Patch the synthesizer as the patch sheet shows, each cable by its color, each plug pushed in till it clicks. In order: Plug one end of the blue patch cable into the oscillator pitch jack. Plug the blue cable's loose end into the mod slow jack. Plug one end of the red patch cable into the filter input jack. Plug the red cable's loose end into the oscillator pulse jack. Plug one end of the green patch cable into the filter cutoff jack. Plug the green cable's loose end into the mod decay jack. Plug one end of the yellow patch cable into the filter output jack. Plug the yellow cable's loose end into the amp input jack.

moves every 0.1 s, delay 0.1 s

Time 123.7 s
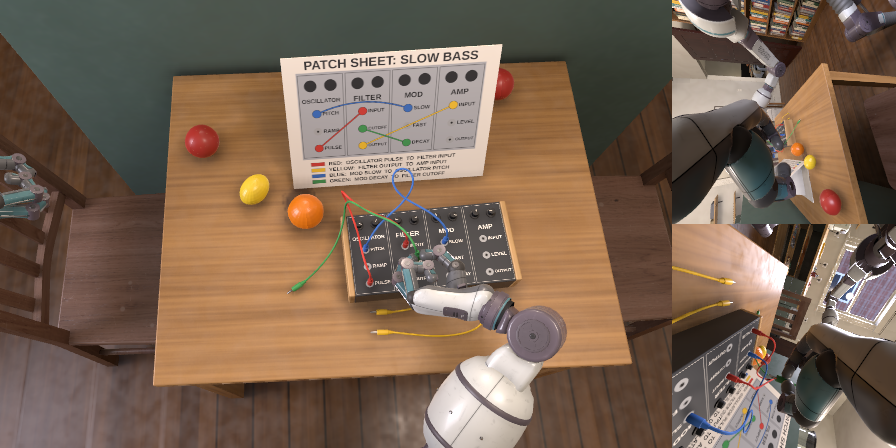C569 R533748331472529591405505469000t522547632i527570636m509556578e513771212 L369725357560564548437500578012t524465633i526419635m509445593e231698290

R496528508
R498516505
R499506502t504515492i504482488m500500499
Rt503512494i503485490
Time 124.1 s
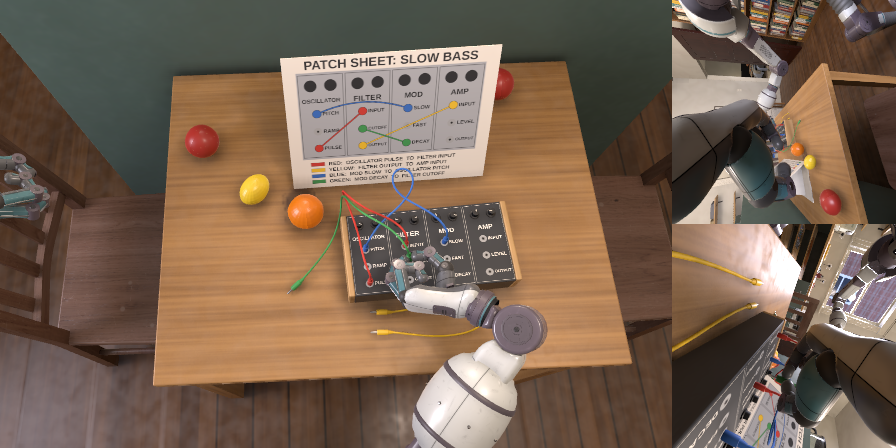C569 R532760334472529591405505469000t522547632i527570636m509556578e510774212 L369725357560564548437500578012t524465633i526419635m509445593e231698290

Rt503508496i503489492
Rt502507497i502490493
hold
Ri501491494
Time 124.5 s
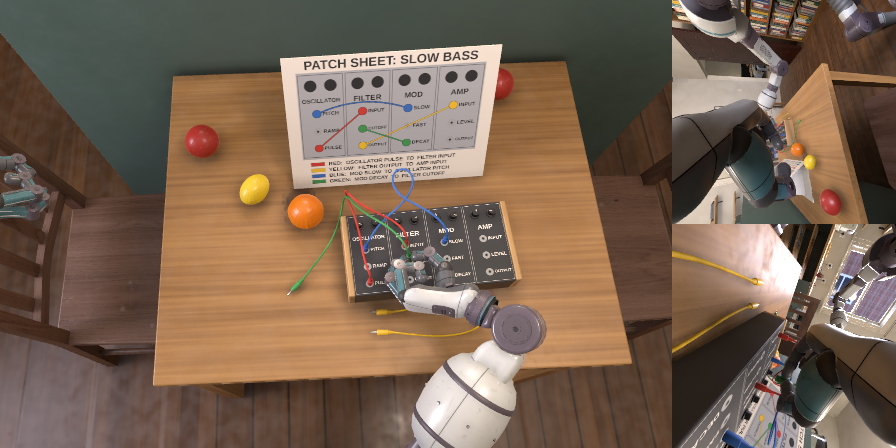C569 R531760334472530591405506469000t522546632i528570635m509556578e510774212 L369725357560564548437500578012t524465633i526419635m509445593e231698290

hold
hold
hold
hold
